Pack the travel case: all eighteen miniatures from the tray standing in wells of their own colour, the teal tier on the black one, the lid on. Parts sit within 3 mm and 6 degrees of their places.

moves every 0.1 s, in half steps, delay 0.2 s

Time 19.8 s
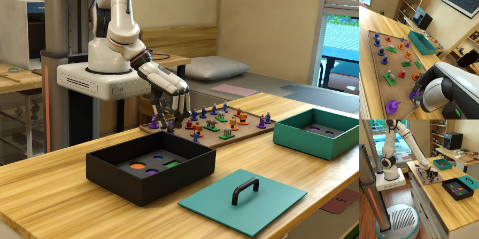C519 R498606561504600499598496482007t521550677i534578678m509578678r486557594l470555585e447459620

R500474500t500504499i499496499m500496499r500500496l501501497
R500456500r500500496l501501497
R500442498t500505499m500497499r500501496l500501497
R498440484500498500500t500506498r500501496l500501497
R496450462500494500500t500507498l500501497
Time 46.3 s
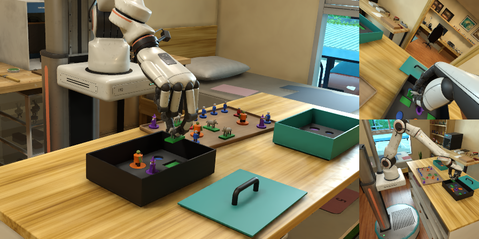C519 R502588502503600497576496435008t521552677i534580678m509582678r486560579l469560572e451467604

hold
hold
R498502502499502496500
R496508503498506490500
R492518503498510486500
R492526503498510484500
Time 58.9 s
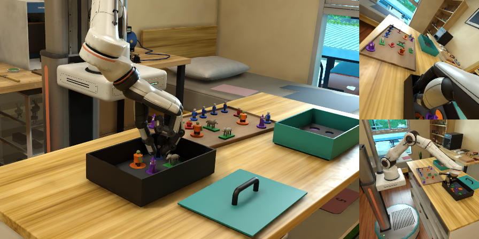C519 R491605510504600502594496533003t521554677i535576679m509580678r486560583l469558575e449488580

Rt500495500i499509500m500506500r500499503l500499502
Ri499507500m500504500r500501505l500500504
Rt501498500i499504499m500501500r499501505l501498507
Rm500497500r499501505
R500488502l501498504
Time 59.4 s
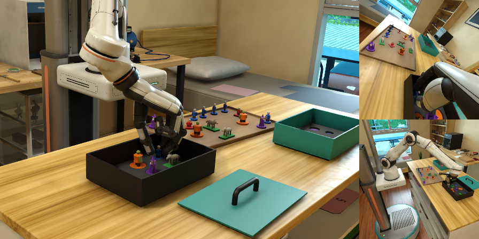C519 R491605510504600502594496533015t520549677i534584679m509587678r486560587l469558578e449488580

R500470502r500499502l500500502
R501452504r500499502l500500502
R503442508
R515446520r500499501l501500501
R535462541r500499501
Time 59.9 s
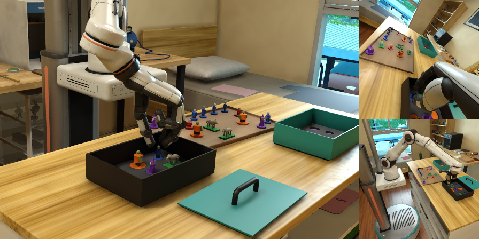C519 R491598510504600501594496533013t521549677i534584678m509584678r485559591l469556584e448485582

R552476561
R564484575r500499501
R569488580
R572492584r500499501
R569496582
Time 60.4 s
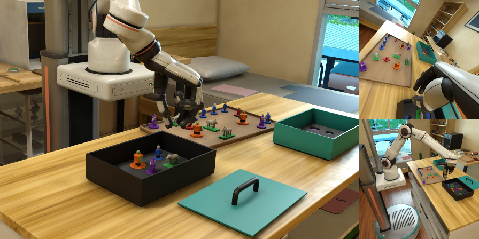C519 R504590524503600501594497533013t521549677i534584678m509584678r485558593l470556585e452475593

R571498582
R571500582
R571500582
R569498580
R569498580
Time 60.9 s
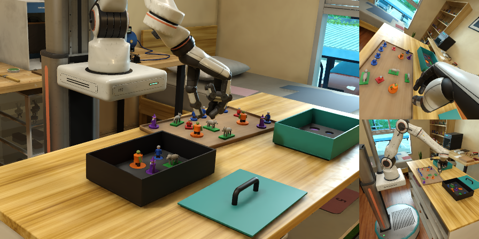C519 R524590546503600501594497533013t521549677i534584678m509584678r486557594l470556585e458468606

R571498582
R571498580
R571500580
R571500582
R571498580
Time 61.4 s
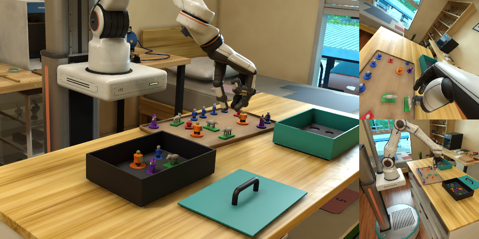C519 R545590568503600501594497533013t521549677i534584678m509584678r486557594l470556585e464464616

R571498580
R571500580
R571502582
R569504576
R561506567
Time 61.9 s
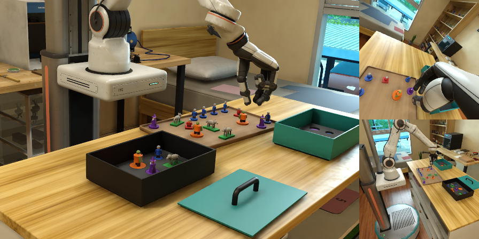C519 R565590590503600501594497533013t521549677i534584678m509584678r486557594l470556585e470463624

R546510551
R532514538
R517510520
hold
hold
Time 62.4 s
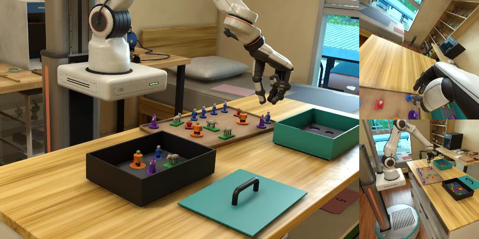C519 R579594605503600501594497533013t521549677i534584678m509584678r486557594l470556585e477465628

R496498499
hold
R500508498t500495500i500505500m500505500
R501522496
R501536496
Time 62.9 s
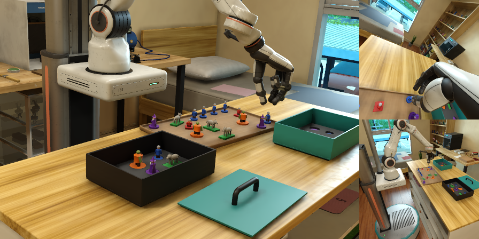C519 R579594605504600502594496533013t521549677i534584678m509584678r486557594l470556585e478465628

R499544496
R498542498
R496532501
R496518501
R498506500
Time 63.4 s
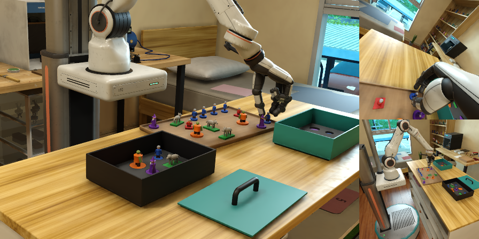C519 R580605604503600502594496533023t521544677i534589678m509589678r486557594l470556585e483469625

hold
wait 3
R496498499
hold
R496496499
hold
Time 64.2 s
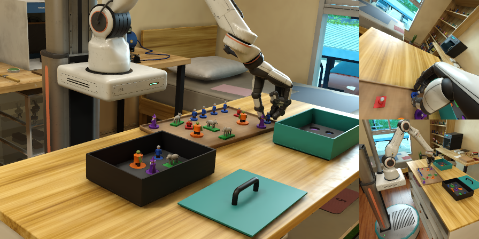C519 R580607604504600502594496533023t521544677i534589678m509589678r486557594l470556585e485470624

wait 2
Rt500508500i500495500m500495500
hold
Ri500495500m500495500
Rt500506499i500495500m500495500
Rt500506500i500495500m500495500
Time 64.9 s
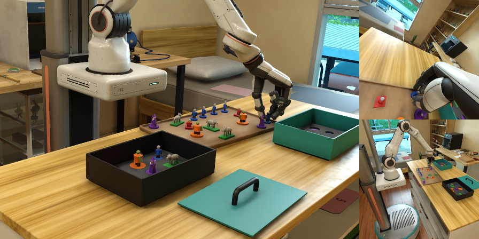C519 R580606604504600502594496533014t521550677i534585678m509585678r486557594l470556585e484470624

Ri500495500m500495500
Rt500499500i500499500m500494500
Rm500494499
Rt500505498i499497499m500499499
Rt500510498i499496499m499499498r500500497l500500497
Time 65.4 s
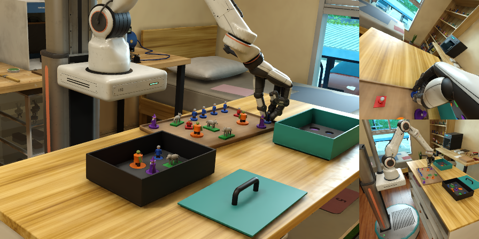C519 R580606604504600502594496533004t521554678i534580679m509579679r486557594l470556585e484470624

R498488500r500500496l501500496
R498470500m499497499r500500496
R496452499t501506498i499495498r500500496l501501496
R493444497r500501496
R483446484r500501496l500501497
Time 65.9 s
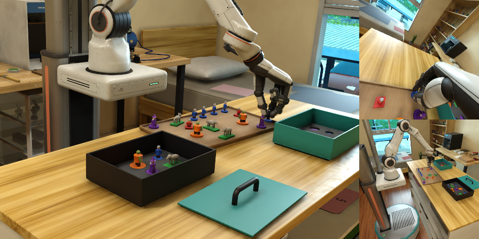C519 R580603604504600502594496533001t521556677i534580679m508577678r486557590l470556581e483469625

R466458463r500501497l500501497
R447472443t501507498i499495499r500501497l500501497
R434480429t501508498m500498499r500501497l500501497
R429484422i499494498r500501497l500501497
R425488419r500501497
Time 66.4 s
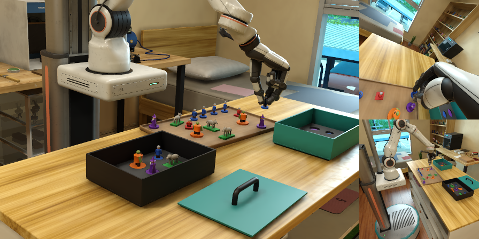C519 R573591597504600501594496533001t521556677i534580678m508576678r486558585l469558576e474464626

R425492419r500501497l500501498
R427494420r499502498
R425494419
R425496419
R427496420
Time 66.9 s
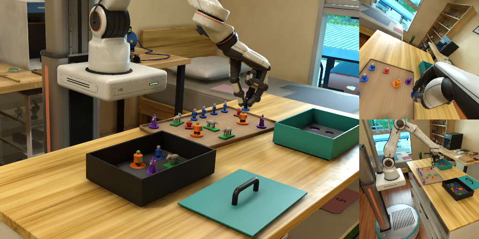C519 R553588575505600502594495533000t521556677i534580678m508576678r486560580l469559573e466463620

R427496420
R426496416
R425496419
R427496420
R427496420
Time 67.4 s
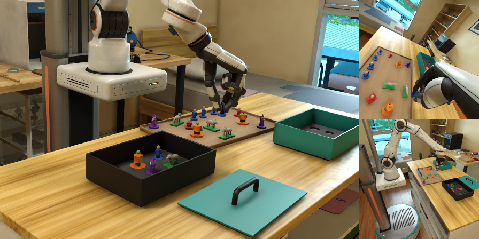C519 R533587553505600502594495533000t521556677i534580678m508576678r485560580l469559573e461465611

R424496417
R427496418
R429494422
R427494420
R427496418t502508497i498493497r500501499
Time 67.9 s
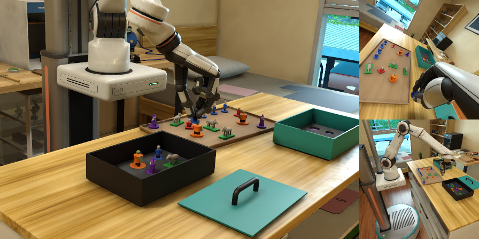C519 R512586531504600502594495533000t521556677i534580678m508576677r485561580l469559573e455471599

R427496418
R427496420
R427496420
R429496420
R429498420
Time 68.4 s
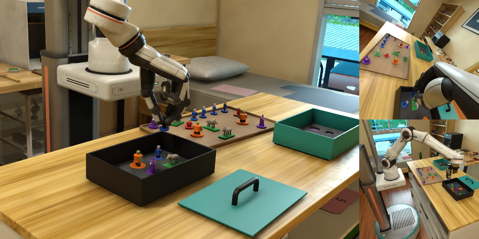C519 R492585509504600502594495533000t521556677i534579678m508576677r486561579l469559572e448481586

R432502428
R439504433
R453508447498500500500
R468512466
R483510482
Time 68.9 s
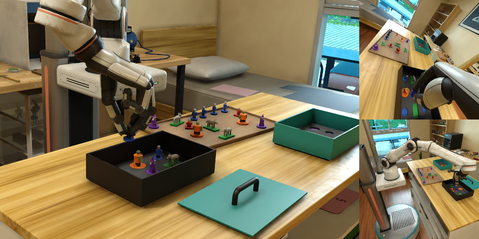C519 R472585487504600502594495533000t521556677i534579678m508576677r486561579l469559572e440501571

R495502495
R500498500t502506499i499495499m501500500r500500501
Rr500499502l501499502
hold
Rr500499502l501499502
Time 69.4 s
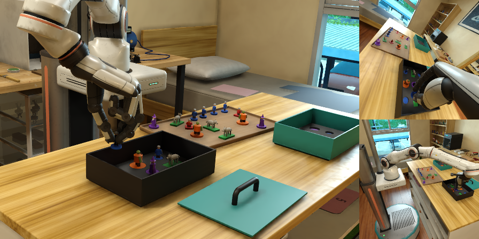C519 R467587482504600502594495533001t521556677i534580678m508576677r486561580l469559572e438509567

hold
R503498504
hold
R501498504
hold
hold
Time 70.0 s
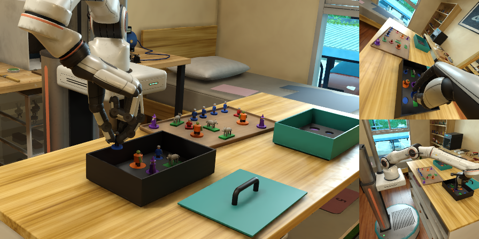C519 R468588482504600502594496533001t521556677i534580679m509577678r486560582l469558575e438509567

R497512505
R495528505
R496544503
R498548502
R499544504
R498536502t502507498i498494498
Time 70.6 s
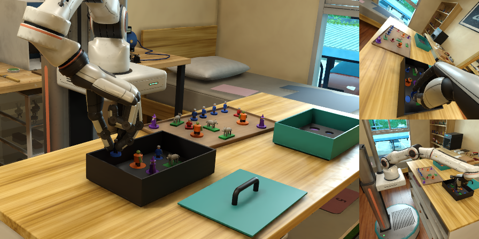C519 R467594482504600502594496533001t521556677i534580679m509577678r486560582l469558575e438510567

R500524502t502508498i498493498
R500516502t502507498i499494498
R501510504
R501510504
hold
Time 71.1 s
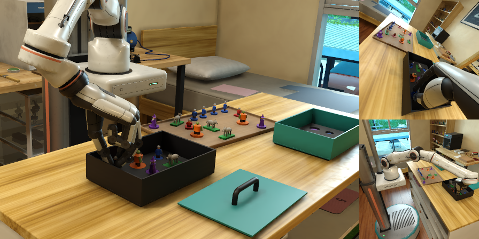C519 R467603482504600502594496533001t521556677i534580679m509577678r486560582l469558575e438514565

hold
hold
R498498502
hold
hold
hold
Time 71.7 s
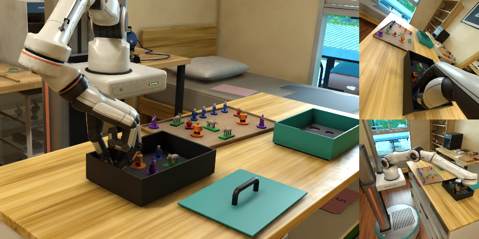C519 R467605482504600502594496533001t522556677i534580679m509577678r486560582l469558575e438514565

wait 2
Rt501503499i499497499
Rt499500500i500499500m500499500
Rt500499500i500501500m500501500
Rt500499500i500502500m500502500
Rt500498500i500503500m500503500
Rt500497500i500503500m500504500
Rt500494499i499505499m500506500r500499503l501498503
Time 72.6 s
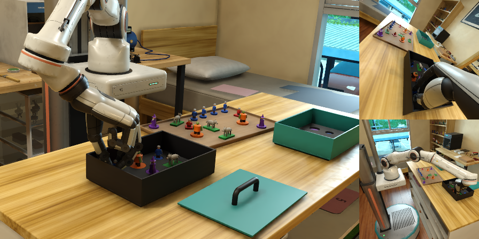C519 R467605482504600502594496533004t521555677i535581679m509578678r486560582l469558575e438514565

R498498502t500496499i499502499m500504500r500500505l501498506
Ri499500500r500499505l500499505
Ri500498500r500500505l500500504
R501488504
R501472504r500500503l501500502
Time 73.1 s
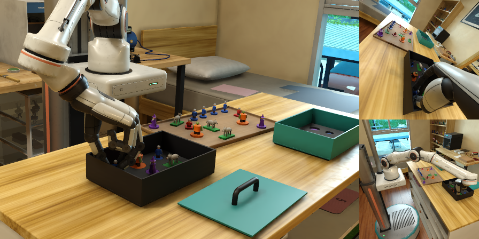C519 R467605482504600502594496533014t521549676i534585678m509584678r486559587l469556580e438515565

R503456508r500500503l501500502
R509452517500498500500r500499502l501500502
R522456537500496500500r500499502
R535468559500492500500l500499501
R548478576500490500500r500499501
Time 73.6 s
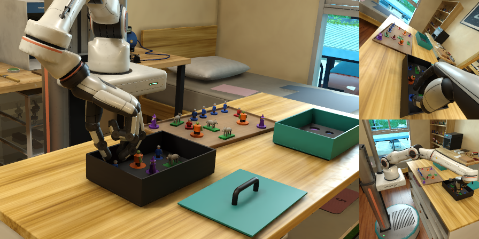C519 R468597484504600501594496534013t521549676i534584678m509584678r486559592l470556583e438509567

R553486583502490500500
R555490591502488500500
R557492592502488500500
R557494592502488500500
R555496591502490500500
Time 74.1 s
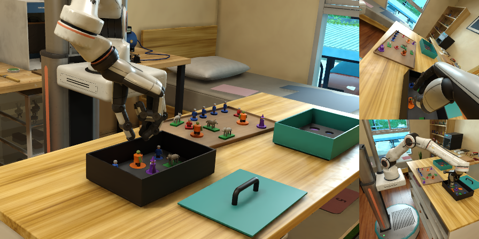C519 R480592503504600501591496542013t521549676i534584678m509584678r486557593l469555584e445489579

R557496592502490500500
R557496592502488498500
R554496589502488498500
R556496588502488500500
R556496588502490500500
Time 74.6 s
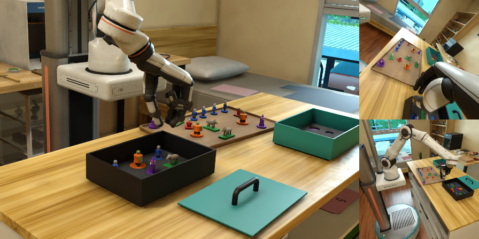C519 R496591528503600502586497551013t521549676i534584678m509584678r486557593l469555584e452476592

R557498590502490498500
R554496589502488498500
R556496588502488498500
R556498588502490498500
R557500590502490498500
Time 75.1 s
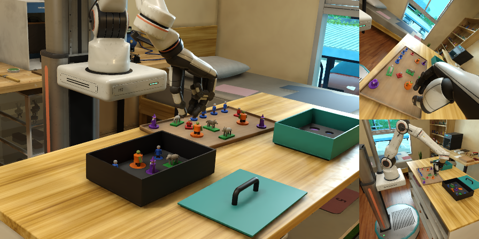C519 R512591552502600502580497560013t521549676i534584678m509584678r486557593l469555584e457468605

R551502583502490498500
R546504574502490498500
R535510557502492498500
R524514537502496498500
R513512518
